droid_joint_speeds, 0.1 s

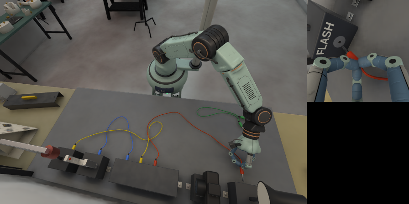R joints -49 42 83 104 -42 107, 537 426 40, 71 -4 -70, -70 4 -72, 0, tips 0 -6 131, 9 3 134, -9 3 133. Torso joints 205. Base. Camera 683 114 753, -51 -18 -84, -18 98 -9

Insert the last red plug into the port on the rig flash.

[0.00, 0.01, -0.01, 0.01, 0.00, -0.01, 0.92, 0.000, 0.000, 0.000, 0.000, 0.000, 0.000, 0.000, 0.000, 0.000, 0.000, 0.000, 0.000, 0.00]
